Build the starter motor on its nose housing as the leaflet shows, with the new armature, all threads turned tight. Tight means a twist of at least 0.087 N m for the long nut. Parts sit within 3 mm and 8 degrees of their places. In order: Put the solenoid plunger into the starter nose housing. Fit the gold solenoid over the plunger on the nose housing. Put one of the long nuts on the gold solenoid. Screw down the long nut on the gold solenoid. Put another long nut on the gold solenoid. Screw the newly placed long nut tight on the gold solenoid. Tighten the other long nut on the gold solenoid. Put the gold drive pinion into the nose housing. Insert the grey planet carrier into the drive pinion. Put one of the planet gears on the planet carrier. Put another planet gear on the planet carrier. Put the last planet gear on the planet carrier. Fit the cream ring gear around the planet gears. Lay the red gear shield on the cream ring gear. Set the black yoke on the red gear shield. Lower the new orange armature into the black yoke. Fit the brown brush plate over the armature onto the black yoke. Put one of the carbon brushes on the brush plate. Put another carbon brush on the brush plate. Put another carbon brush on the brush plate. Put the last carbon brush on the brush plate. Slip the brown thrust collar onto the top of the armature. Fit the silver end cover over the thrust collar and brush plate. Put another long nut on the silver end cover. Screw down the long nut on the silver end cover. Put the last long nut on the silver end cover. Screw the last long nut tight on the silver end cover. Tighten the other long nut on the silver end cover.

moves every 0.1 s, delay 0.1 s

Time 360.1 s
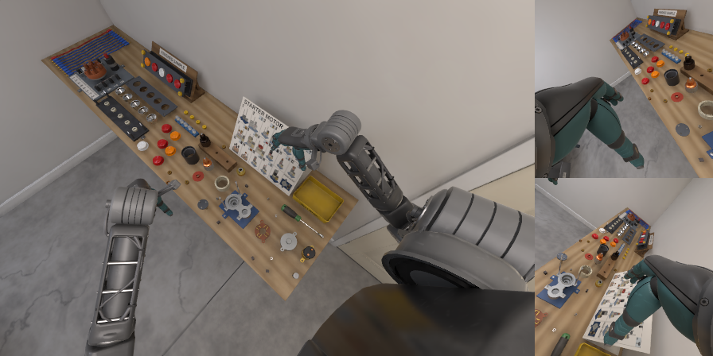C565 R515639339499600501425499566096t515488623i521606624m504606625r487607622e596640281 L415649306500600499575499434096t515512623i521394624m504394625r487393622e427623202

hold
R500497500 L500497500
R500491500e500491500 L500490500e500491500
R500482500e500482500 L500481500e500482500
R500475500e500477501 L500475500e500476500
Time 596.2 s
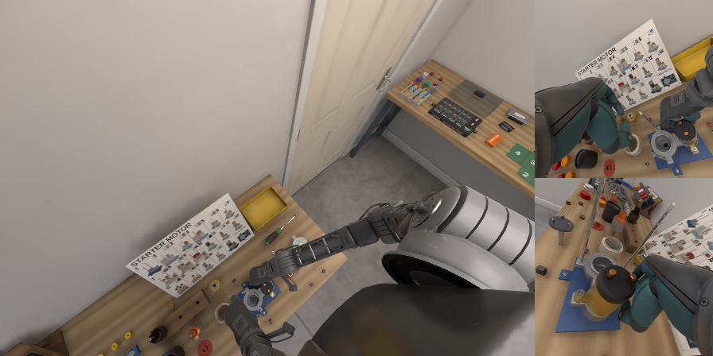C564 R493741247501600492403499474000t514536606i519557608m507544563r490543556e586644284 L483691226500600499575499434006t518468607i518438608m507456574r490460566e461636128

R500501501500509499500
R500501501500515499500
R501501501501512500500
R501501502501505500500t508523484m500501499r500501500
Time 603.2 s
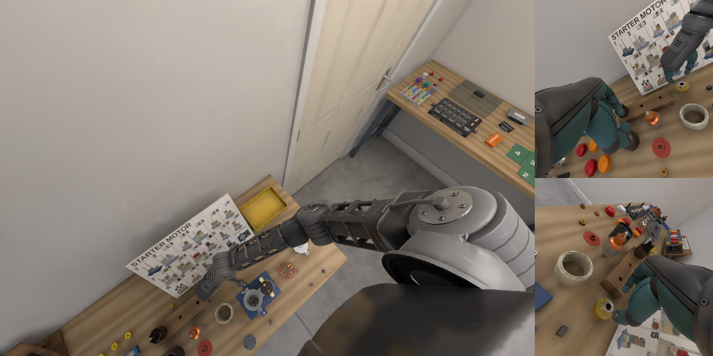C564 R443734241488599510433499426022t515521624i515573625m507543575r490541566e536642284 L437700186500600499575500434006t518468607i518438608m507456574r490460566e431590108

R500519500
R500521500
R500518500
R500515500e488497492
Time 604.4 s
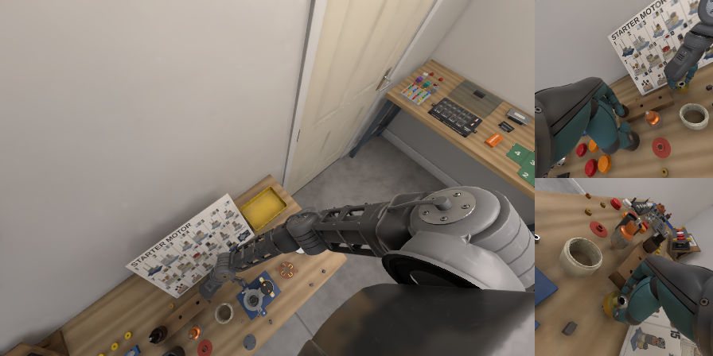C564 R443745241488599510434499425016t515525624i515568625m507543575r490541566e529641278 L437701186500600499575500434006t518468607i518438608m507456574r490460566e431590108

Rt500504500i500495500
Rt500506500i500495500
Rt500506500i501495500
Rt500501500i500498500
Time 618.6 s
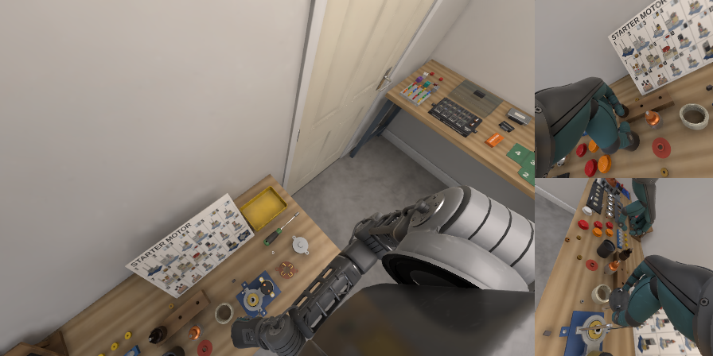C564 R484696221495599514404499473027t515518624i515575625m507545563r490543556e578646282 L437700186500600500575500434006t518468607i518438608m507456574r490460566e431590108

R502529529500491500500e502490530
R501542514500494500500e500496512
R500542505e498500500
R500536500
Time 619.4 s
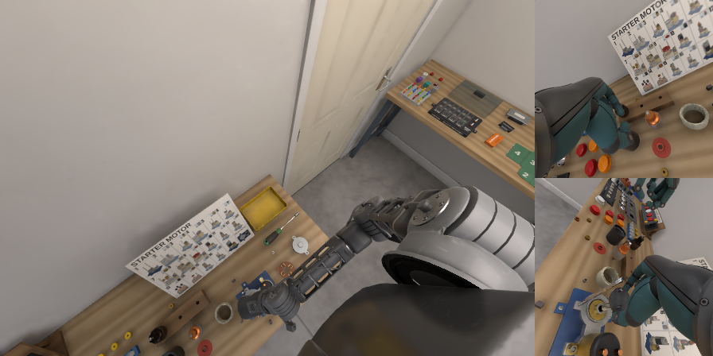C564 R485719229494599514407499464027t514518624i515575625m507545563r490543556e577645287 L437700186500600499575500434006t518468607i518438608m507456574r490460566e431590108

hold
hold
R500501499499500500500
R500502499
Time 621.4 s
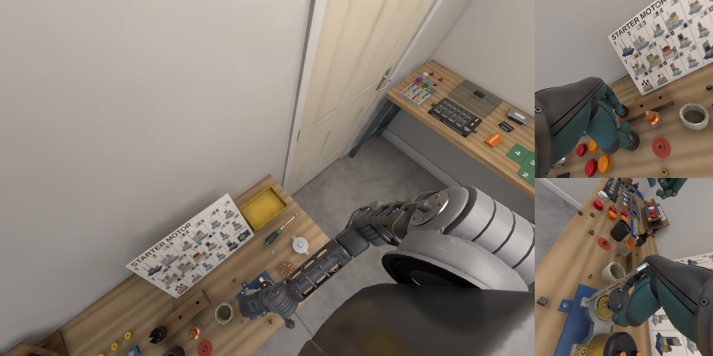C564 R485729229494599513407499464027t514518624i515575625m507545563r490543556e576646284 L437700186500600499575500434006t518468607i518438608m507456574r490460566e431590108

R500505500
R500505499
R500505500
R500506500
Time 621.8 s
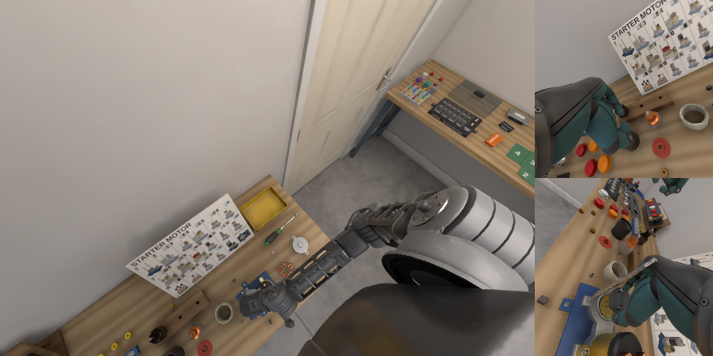C564 R485731229494599513407499464027t514518624i515575625m507545563r490543556e576647283 L437700186500600499575500434006t518468607i518438608m507456574r490460566e431590108

R500506500
R501506499
R501505499
R500505500
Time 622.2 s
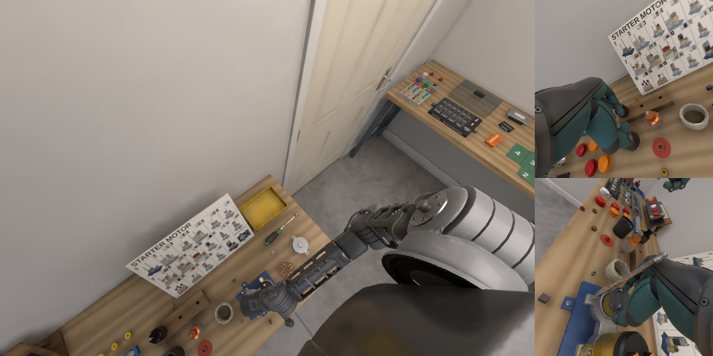C564 R485733229494599513407499464027t514518624i515575625m507545563r490543556e575647282 L437700186500600499575500434006t518468607i518438608m507456574r490460566e431590108

R500505500
R500505499
R500503499
R500502500
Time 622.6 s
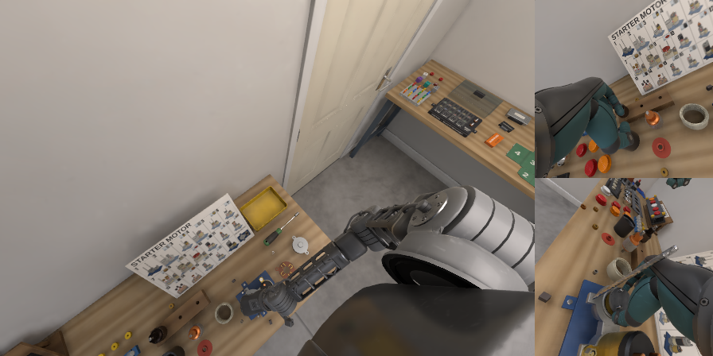C564 R485736228494599513407499464027t514518624i515575625m507545563r490543556e575647281 L437700186500600499575500434006t518468607i518438608m507456574r490460566e431590108

hold
hold
Rt501514498i502487498
Rt500503500i500497500
Rt500499500i500501500
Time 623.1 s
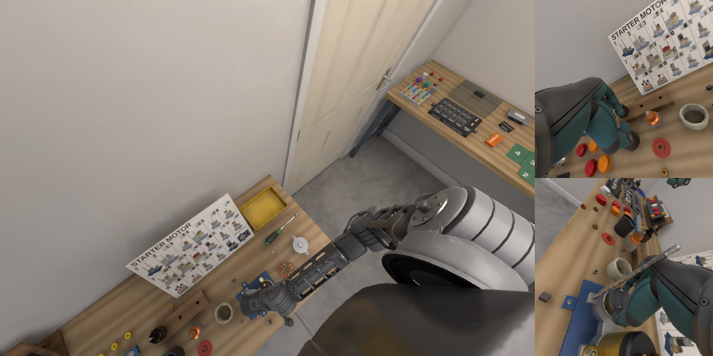C564 R485736229494599513407499464027t514518625i515575625m507545563r490543556e575647281 L437700186500600499575500434006t518468607i518438608m507456574r490460566e431590108

Rt500497500i500503500
Rt500494500i500506500m500500501r500500501
Rt501494500i500506500m500499505r500498505
Rt501497500i500502500m500498507r500499505
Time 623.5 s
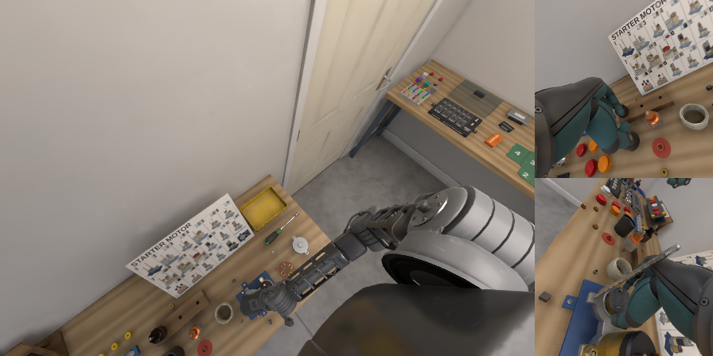C564 R485736229494599513407499464036t514512625i515582626m507545565r490542558e575647281 L437700186500600499575500434006t518468607i518438608m507456574r490460566e431590108

Rt501500500m500498508r500499505
Rm500500506r500499505
Rr500499504
Rr500499503
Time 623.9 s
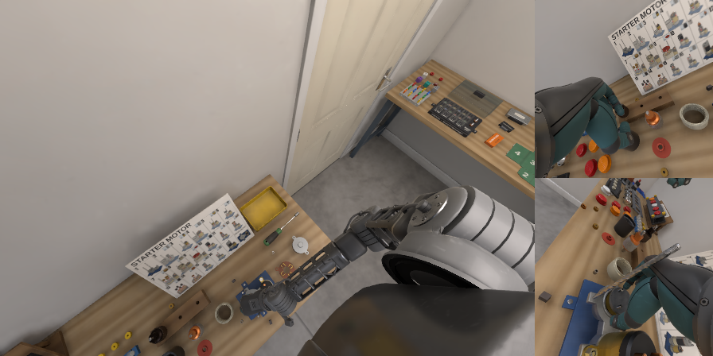C564 R485736229494599513407499464036t515512625i515581626m507544573r490541564e575647281 L437700186500600499575500434006t518468607i518438608m507456574r490460566e431590108

Rm500500501
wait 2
Lt500505506i498494508
Lt500518515i497479516
Lt499531517i497465515
Lt499533510i499470506
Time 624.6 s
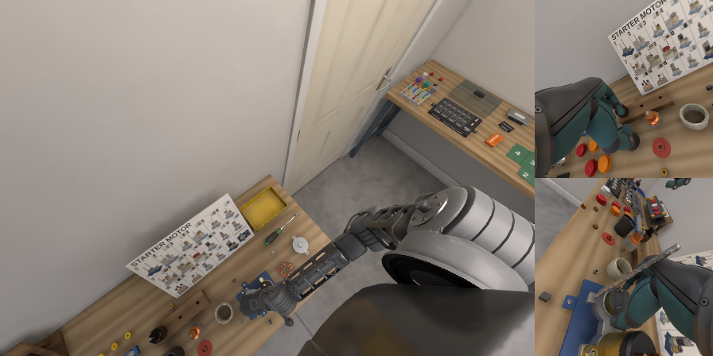C564 R485736229494599513407499464036t515512625i515581626m506544574r490540566e575647281 L437700186500600499575500434026t518480618i515422623m507456574r490460566e431590108

Lt499525501i501480498
Lt498514498
hold
hold
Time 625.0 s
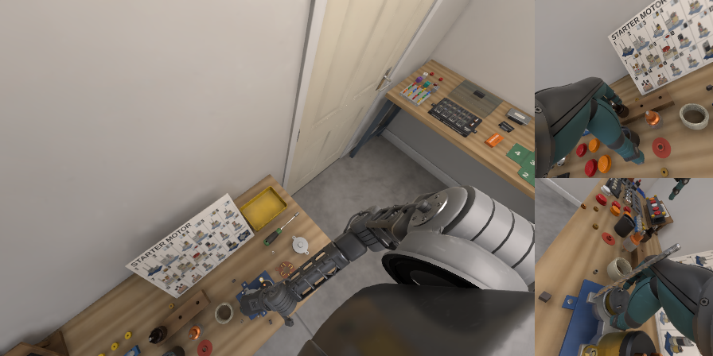C564 R485736229494599513407499464036t515512625i515581626m506544574r490540566e575647281 L437700186500600499575500434070t516511623i515397625m507456574r490460566e431590108

hold
R500488500 L495504505499497500500t500492501i500508501
R500474500e503497513 L490508509498494501500t500484501i500512501
R500461500 L486511514498492501500t500485501i500510500
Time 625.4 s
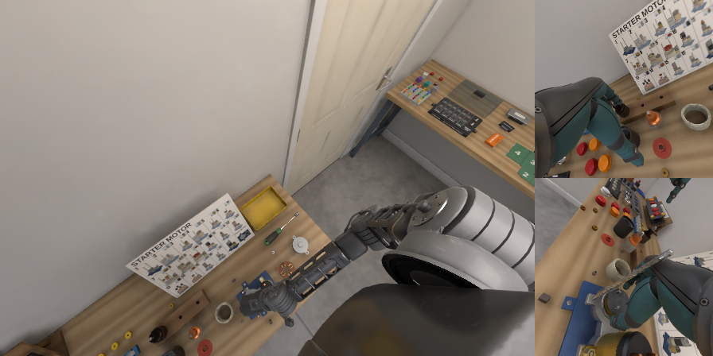C564 R485731228494599513407499464036t515512625i515581626m506544574r490540566e576647283 L435702188500600498578499437058t515504624i515405627m507456574r490460566e432593109

R499454500 L484513515497490501500t500487500i500506498
R499450499 L482514517497489501500t500487500i500508499
R500449502 L482514518497489501500t500486500i500512500
R503451505499500499500e505492517 L481514518496489501500t500488500i500513500
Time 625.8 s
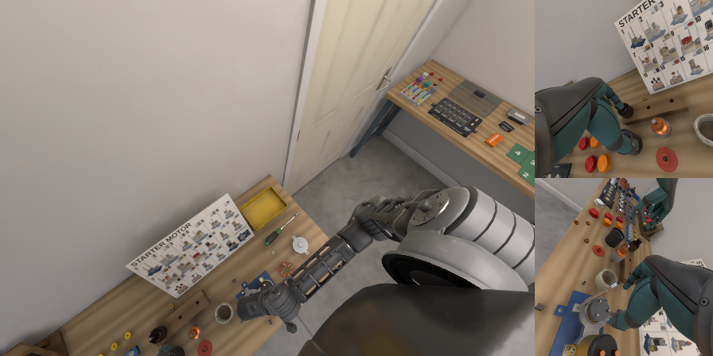C564 R485710229494599513407499464036t515512625i515581626m506544574r490540566e579644289 L428708194499600494586498450034t515486624i515417625m507456574r490460566e435605112

R507456512498500499500e507490521 L481515518496488501500t500491500i500512500
R515475525497500498500e516484527 L481515519497488501500t500498500i500504500
R523495536497500498500e524478532 L482515518497489501500t501484496i502517496m500500498r500500498
R526510542497500499500e527473533 L482515519496489501500t500497500i500503500m500500501r500500501
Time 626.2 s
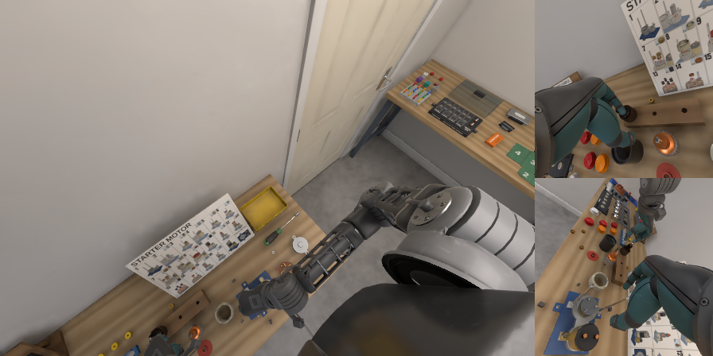C564 R491699238496599510407500464036t515512625i515581626m506544574r490540566e585638299 L420714202500599489594497465017t515476624i516431625m507456573r490460565e438618120

R526516542497500499500e525472530 L481515519496489502500t501488498i501512498m500500499r500500499
R526518542496500499500 L481515518497488502500t500505501i499495501m500500501r500500501
R526518542496500498500 L480515517497488501500i499495501
R526518542497500498500 L481515518497489501500t499507501
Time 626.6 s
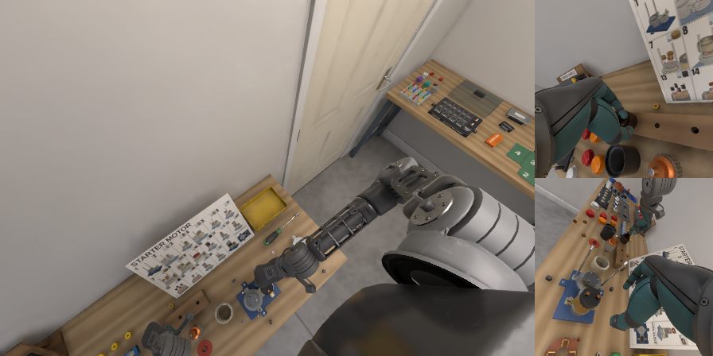C564 R502706255498600504407499464036t515512625i515581626m506544574r490540566e595626311 L412720209500599484598497482013t516473624i516433625m507456574r490460566e441629131

R525517540497500499500 L481515518496489501500t499503501
R523515536497500499500 L481516518496489501500
R520513531498500499500 L481516518497488502500
R515511524498500499500 L482518516497488502500e502513539
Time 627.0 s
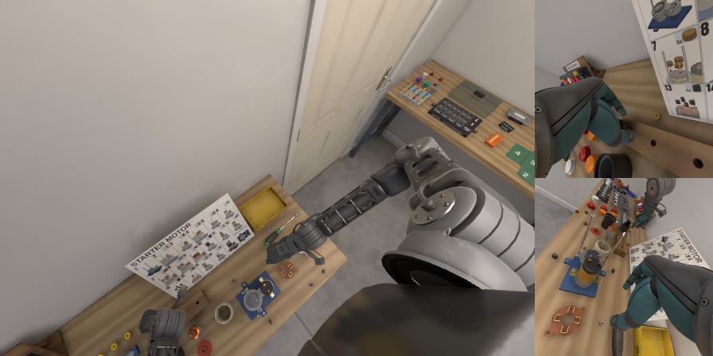C564 R511712270499600501407499464036t515512625i515581626m506544574r490540566e600616318 L404727216502598479600498498018t515476624i515430625m507456574r490460566e443637146

R512508517 L484520514496489501500
R506504511 L487521511497490501500
L493522507498491501500
L497521503498495501500
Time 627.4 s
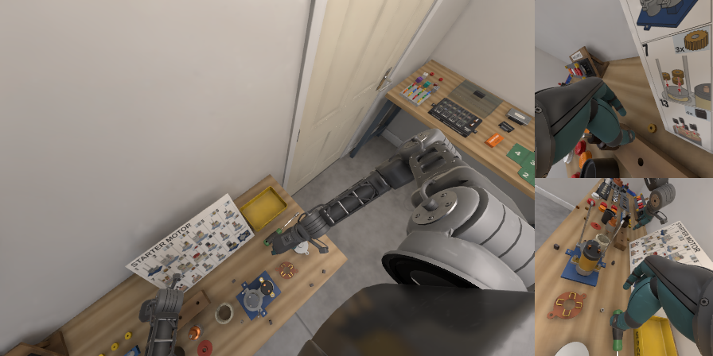C564 R515714275499600500407499464036t515512625i515581626m506544574r490540566e601613319 L399736221504597475599499514018t515476625i515430625m507456574r490460566e445641161

L499518502499498501500
L500516500
L501513499
L500507500
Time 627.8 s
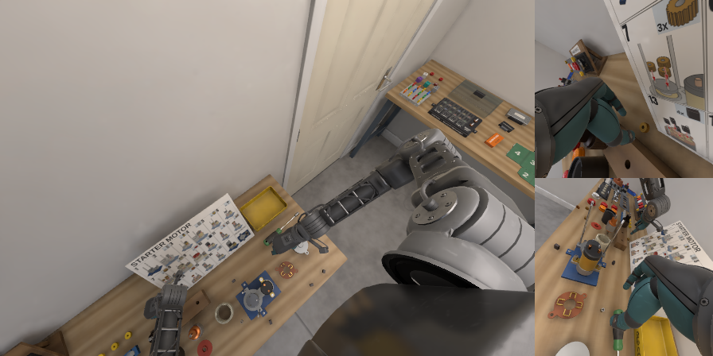C564 R515714275500600500407499464036t515512625i515581626m506544574r490540566e601613319 L399743221504596474599500515018t515476625i515430625m507456574r490460566e447642168

hold
hold
hold
L499510500
L499520499
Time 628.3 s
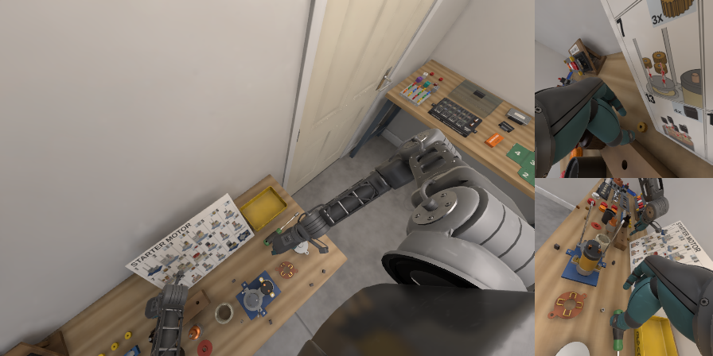C564 R515714275500600500407499464036t515512625i515581626m506544574r490540566e601613319 L399744221504596474599500515018t515476625i515430625m507456574r490460566e447643169

L500522500
L500519500
L500515501
L500512501
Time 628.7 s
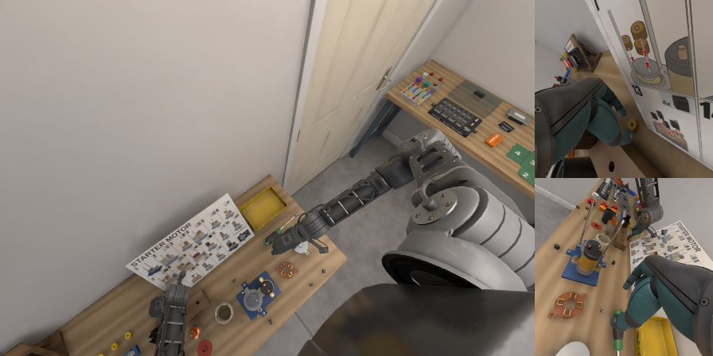C564 R515714275500600500407500464036t515512625i515581626m506544574r490540566e601613319 L399752221504596474599500515018t515476625i515430625m507456574r490460566e449643177

hold
L500502500
hold
Lt501494500i500504500
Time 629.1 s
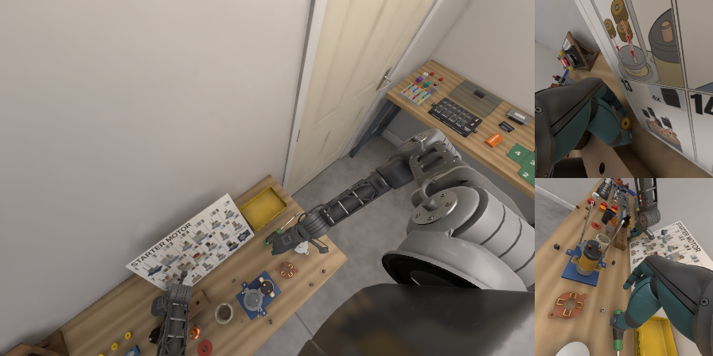C564 R515714275500600500407499464036t515512625i515581626m506544574r490540566e601613319 L399755221504596474599500515018t515476624i515430625m507456574r490460566e450643179

hold
Lt501494500i500505500
L500500499500499500500t501494500i500505500
Lt501494500i500505500
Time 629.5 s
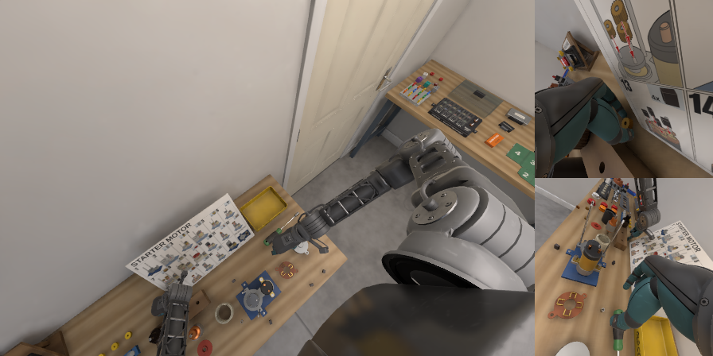C564 R515714275500600500407499464036t515512625i515581626m506544574r490540566e601613319 L399755221504596474599500516010t515471625i515436625m507456574r490460566e450643179

L499501499500500500500t500494500i500505500
Lt500496499i500503499
Lt501491497i501507498m500500498r500500498
L500501499t502485495i502512496m500500497r500500497
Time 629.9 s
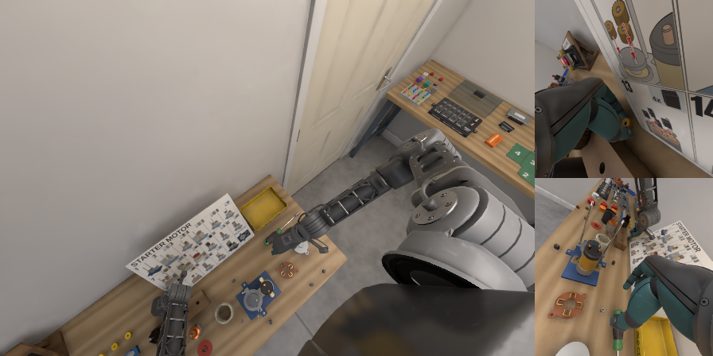C564 R515714275500600500407499464036t515512625i515581626m506544574r490540566e601613319 L399755221504597474599500516007t514470625i515438625m507456574r490460566e450643179

Lt502484495i502513496m500500497r500500497
Li502514495m500500497r500500497
Lm500500497r500500497
Lm500500497r500500497
Lt502489497i502510497m500500497r500500497
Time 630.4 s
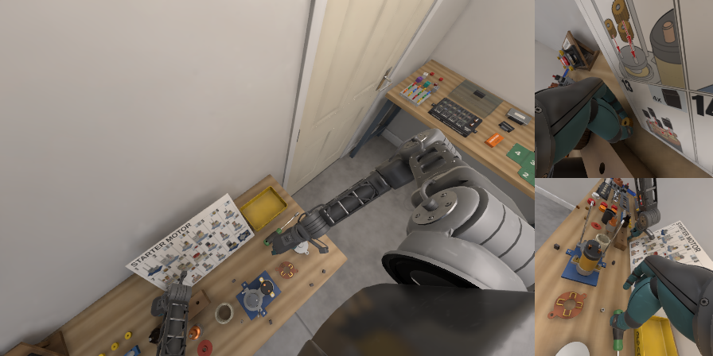C564 R515714275500600500407499464036t515512625i515581626m506544574r490540566e601613319 L399755221504597474599500516006t514468624i515438625m507456569r490460561e450643179

Lt502493498i501506498m500500497r500499497
L501498500m500500497
L501488500t501491498i501508498r500499499
L502475500500501500500t501493498i501507498r500499500
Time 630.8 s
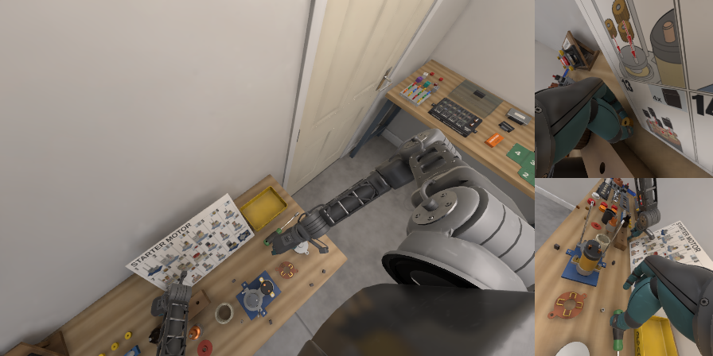C564 R515714275500600500407500464036t515512625i515581626m506544574r490540566e601613319 L399754221504596474599500516007t515469624i515438625m507456565r490459558e449643177

L512466500500504500500e493499460
L526464501500507500500t500492498i501508498e495498458
L539468502500509500500t500490498i501509498r500499499
L545473504499510500500t501489497i502510497m500499499
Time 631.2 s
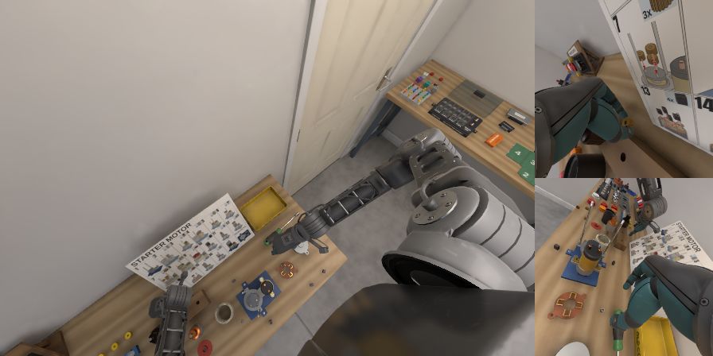C564 R515714275500600500407499464036t515512625i515581626m506544574r490540566e601613320 L406740221502597474600500509006t515469624i515438625m507456565r490458558e448643160

L547476504499510500500t502488496i502512496
L547477504500509500500t502487496i502514496m500499499r500500499
L547477503500509499500t502485495i502514495m500500499
L547477504500510499500
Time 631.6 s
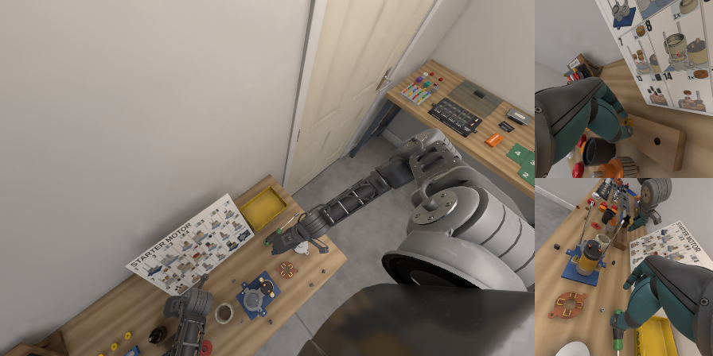C564 R515714275500600500407499464036t515512625i515581626m506544574r490540566e601613319 L425730223498596474600500495006t515468624i516438625m507455564r490457556e451643151

L547477504499510500500e506500490
L547477504499509500500e506501494
L546476504500509500500e508502495
L546477504500509500500e510502496
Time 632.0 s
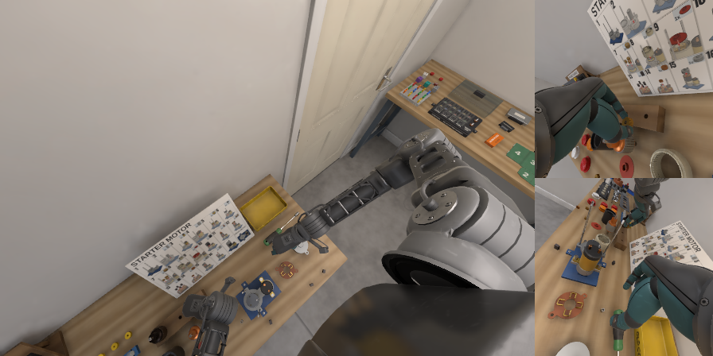C564 R515714275500600500407499464036t515512625i515581626m506544574r490540566e601613320 L445720225495596474598500481006t515468624i516438625m507455563r490457556e454643148

L547477504500509500500e511503499
L547477504500509500500t501488497i501512497
L546477503499509500500t501492498i501508498
L546477503499509500500t501494498i501507498
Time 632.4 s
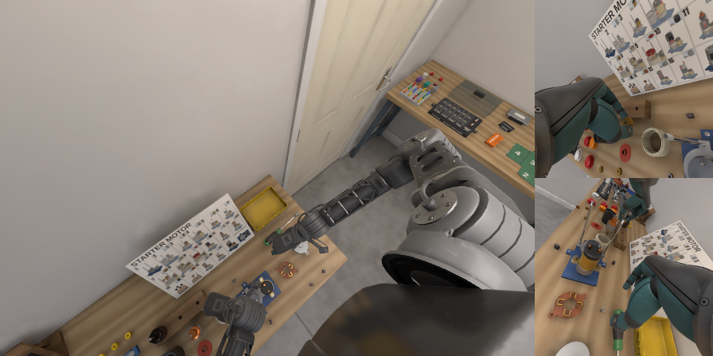C564 R515714275500600500407500464036t515512625i515581626m506544574r490540566e601613319 L464710226491596475595500468006t515468624i515438625m507455563r490457556e459644148

L547477504500510500500m500500501r500500501
L546481504500510500500
L540499504500509500500m499500502e513505510
L533520503500508500500e511505510
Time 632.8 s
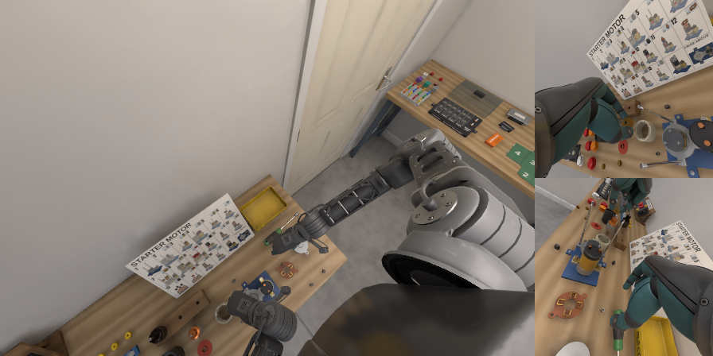C564 R515714275500600500407500464036t515512625i515581626m506544574r490540566e601613319 L483702228488596476589500455007t515469624i516438625m507455564r490457557e466647150

L519538501499506500500e509504508
L508546501e508503507
L501545500500501499500t501491498i501508498e506502507
L500539500t501490498i501509498m500500499
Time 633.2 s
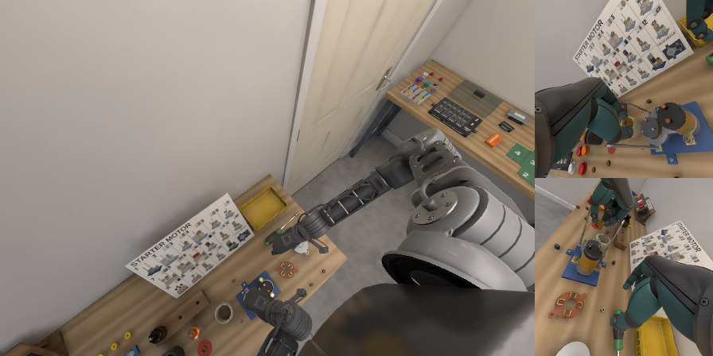C564 R515714275500600500407500464036t515512625i515581626m506544574r490540566e601613319 L490717229486596476586500449007t515469624i516438625m506455565r490457557e469648154

L499531500t501488497i501511497
L499523501t502487497i502513496m500500498r500500499
L500512500t501486496i502514495
L500504500t501491498i501510497
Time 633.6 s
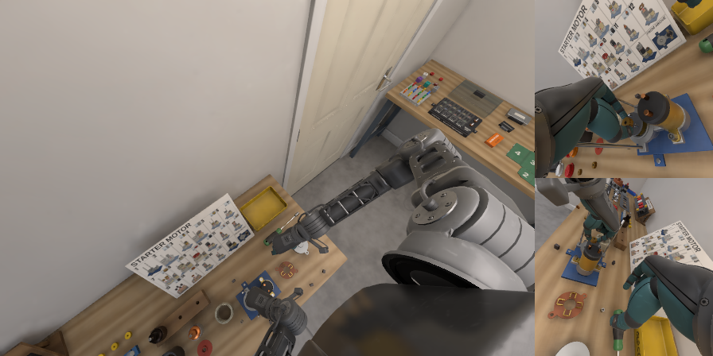C564 R515714275500600500407500464036t515512625i515581626m506544574r490540566e601613319 L490730229486596476586500448006t515468624i515438625m506455563r490457556e471649156

L500500500t501494498i501507498
Lm500500501r500500501
Lt501493498m500500502
L500501500
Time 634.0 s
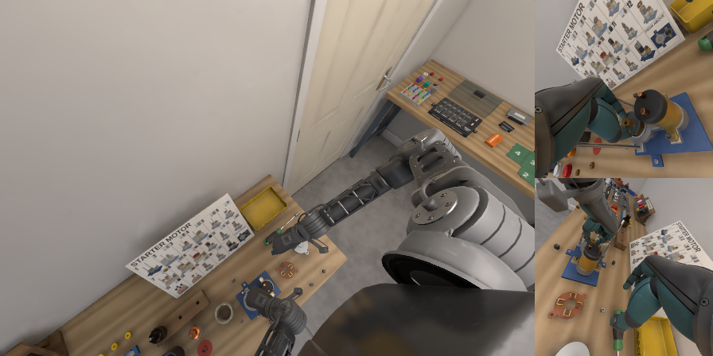C564 R515714275500600500407499464036t515512625i515581626m506544574r490540566e601613319 L490730229486596476586500448007t515469624i515438625m506455563r490457556e471649156

L500502500
L500504500
L500505500
L500505500
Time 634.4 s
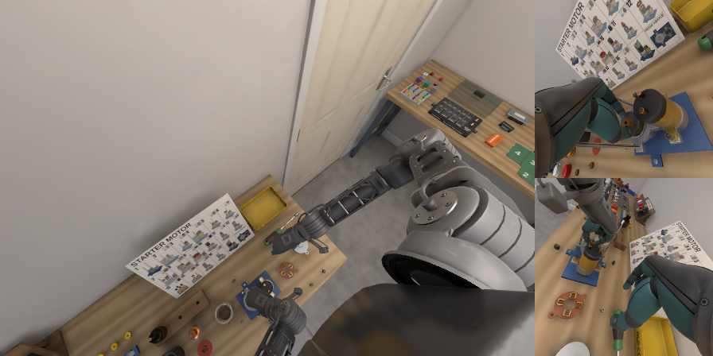C564 R515714275500600500407499464036t515512625i515581626m506544574r490540566e601613319 L490731229486596476586500448007t515469624i516438625m506455564r490457557e472649156

L500504501
L500504501
L500505500
L500504500
